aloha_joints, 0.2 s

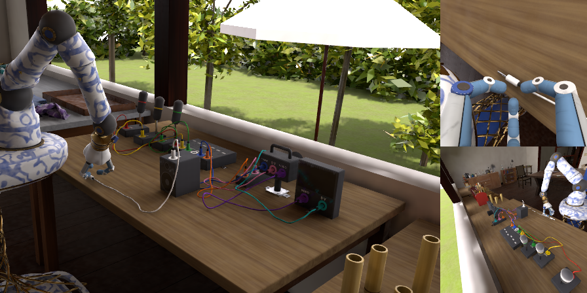R joints 83 43 31 135 3 31 40, 261 -116 794, 7 54 -84, -11 -83 -54, 27, tips 0 -22 132, 18 11 133, -19 10 133. Torso joints 517. Base. Camera -425 -1458 1376, 67 68 -31, 72 -69 5
[1.440, 0.749, 0.537, 2.360, 0.054, 0.546, 0.704, 0.19, 0.000, -0.022, 0.132, 0.018, 0.011, 0.133, -0.019, 0.010, 0.133, 0.517, 0.000, 0.000, 0.000]

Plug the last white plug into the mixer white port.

[1.409, 0.766, 0.527, 2.347, 0.032, 0.549, 0.700, 0.19, 0.000, -0.022, 0.132, 0.018, 0.010, 0.133, -0.019, 0.010, 0.133, 0.517, 0.000, 0.000, 0.000]
